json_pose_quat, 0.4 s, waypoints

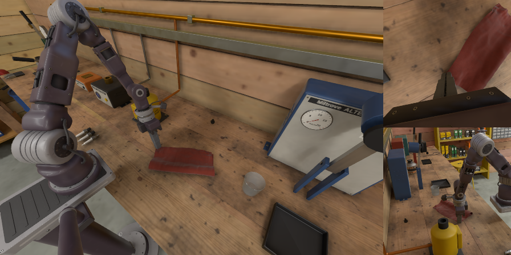R 386 -11 19, -3 -24 -97, -10 -97 24, 2. Camera 172 -406 531, 55 48 -69, 66 -75 0
{"arm": {"position": [0.386, -0.011, 0.019], "rotation": [0.121, 0.991, -0.050, -0.008], "gripper": 0.002}}

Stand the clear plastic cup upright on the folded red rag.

{"arm": {"position": [0.386, -0.010, 0.023], "rotation": [0.123, 0.991, -0.050, -0.005], "gripper": 0.016}}
